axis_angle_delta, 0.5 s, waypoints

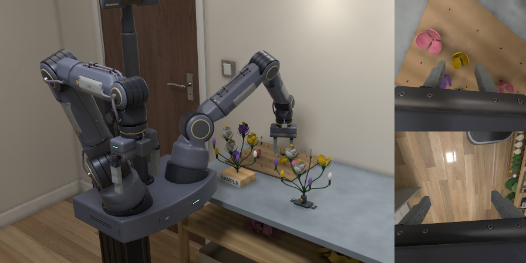R 358 -336 416, 0 0 -100, 0 100 0, 110. L 126 682 76, 0 -1 -100, -87 -48 0, 53. Base. Camera 1239 -1062 973, -63 68 -36, 74 67 -4

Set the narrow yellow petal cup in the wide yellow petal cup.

right position: 0.0 0.0 0.0
left position: 0.1 -0.1 -0.2; rotation: 0.98 0.22 0.00 0.2
base: 0.0 0.0 0.0
